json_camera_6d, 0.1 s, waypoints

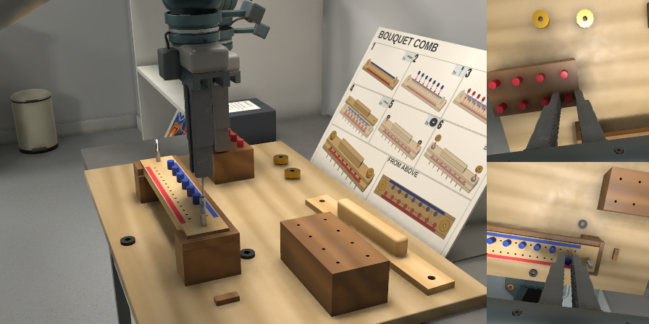R -56 4 817, 3 94 35, 35 32 -88, 11. L -44 -37 1097, 3 94 35, 35 32 -88, 24. Camera 441, -3 -94 -35
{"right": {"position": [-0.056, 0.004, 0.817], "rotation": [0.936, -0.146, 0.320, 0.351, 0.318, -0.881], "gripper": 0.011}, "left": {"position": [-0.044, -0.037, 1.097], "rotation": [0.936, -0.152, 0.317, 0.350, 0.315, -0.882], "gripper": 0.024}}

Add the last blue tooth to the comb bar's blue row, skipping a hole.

{"right": {"position": [-0.056, 0.053, 0.834], "rotation": [0.937, -0.146, 0.317, 0.348, 0.318, -0.882], "gripper": 0.000}, "left": {"position": [-0.044, -0.037, 1.097], "rotation": [0.936, -0.153, 0.317, 0.350, 0.315, -0.882], "gripper": 0.023}}
